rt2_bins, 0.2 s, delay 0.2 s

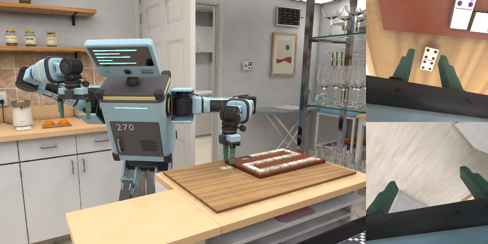R 397 -173 262, 0 0 -100, 0 100 0, 110. L 284 488 57, 0 0 -100, 87 50 0, 43. Base. Camera 1584 474 470, -97 -14 -18, -15 99 -1

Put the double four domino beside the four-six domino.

0 128 128 128 128 128 128 0 130 126 126 128 128 128 156 128 128 128
